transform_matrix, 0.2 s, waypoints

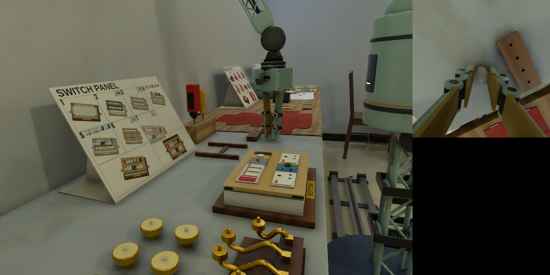R 453 37 33, 0 0 -100, 80 -59 0, 25. Base. Camera 287 1078 304, 38 -89 -26, -92 -38 -5
matrix: 0.594 0.804 0.002 0.453 0.804 -0.594 0.001 0.037 0.002 0.001 -1.000 0.033; gripper: 0.025
base: 0.000 0.000 0.000

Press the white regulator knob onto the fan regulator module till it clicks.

matrix: 0.587 0.810 0.001 0.449 0.810 -0.587 0.000 0.087 0.001 0.001 -1.000 0.076; gripper: 0.017
base: 0.000 0.001 0.000
